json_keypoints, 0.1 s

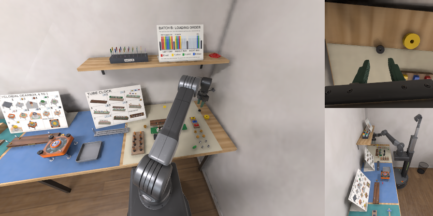R 625 -472 85, 0 0 -100, -99 -16 0, 41. Base. Head -9 41. Camera -84 -15 723, 74 -11 -66, -15 -99 0
{"arm": {"points": [625.4, -472.9, 205.2, 655.3, -467.5, 85.2, 595.6, -477.4, 85.1]}, "base": [0.0, 0.0, 0.000], "head": [-0.149, 0.722]}

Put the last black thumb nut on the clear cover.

{"arm": {"points": [625.3, -473.6, 203.0, 655.2, -468.2, 83.1, 595.5, -478.1, 83.0]}, "base": [0.0, 0.2, 0.000]}
